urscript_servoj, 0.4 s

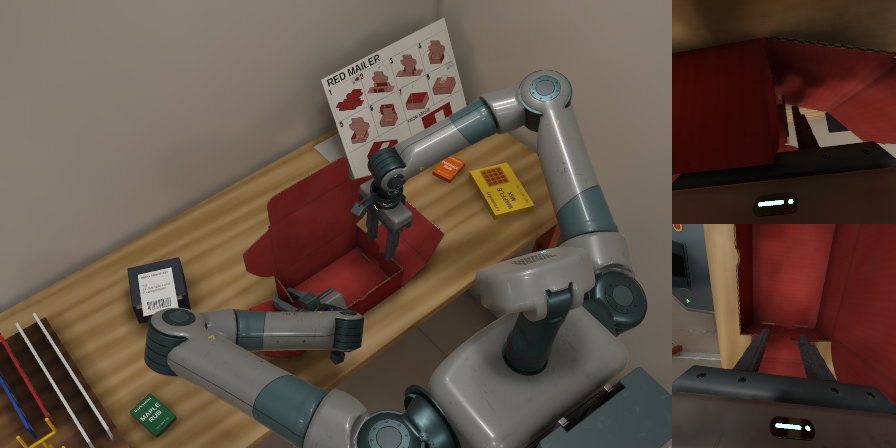R joints 109 30 -114 112 -81 71 -14, 553 -120 92, 2 0 -100, 100 2 2, 56. L joints 86 27 -119 135 15 -100 121, 588 124 34, 83 6 -55, -7 100 -1, 30. Torso joints 626. Base. Camera -232 549 1413, 52 -36 -77, -57 -82 0
servoj([1.9052, 0.5156, -1.9892, 1.9516, -1.4084, 1.2346, -0.2366]) # right
rq_move(144) # right
servoj([1.4990, 0.4796, -2.0727, 2.3496, 0.2617, -1.7482, 2.1034]) # left
rq_move(195) # left
set_torso([0.626])
set_base([0.000, 0.000, 0.0000])

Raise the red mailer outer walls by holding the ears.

servoj([1.8995, 0.5159, -1.9924, 1.9523, -1.4101, 1.2321, -0.2393]) # right
servoj([1.4834, 0.4660, -2.0898, 2.3410, 0.2203, -1.7795, 2.1163]) # left
rq_move(250) # left
set_torso([0.625])
set_base([0.000, 0.000, -0.0002])
